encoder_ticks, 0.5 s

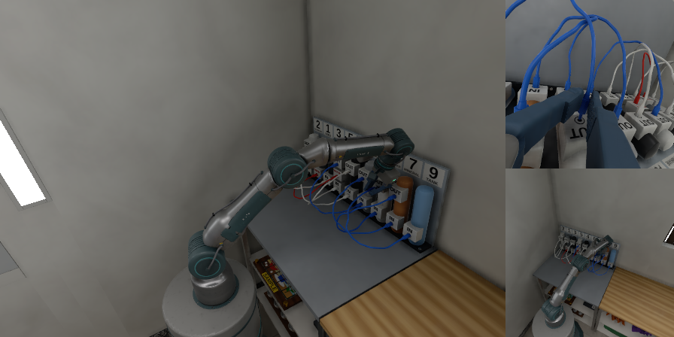R joints 14 43 53 23 91 -14, 694 -70 201, -1 41 -91, 3 91 41, 12. Torso joints 38. Base. Camera -55 -765 867, 33 82 -48, 89 -43 -13
2211,2542,2648,2310,3080,1891,12,38,0,0,2048

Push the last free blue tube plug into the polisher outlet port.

2209,2574,2591,2311,3102,1903,9,38,0,0,2048
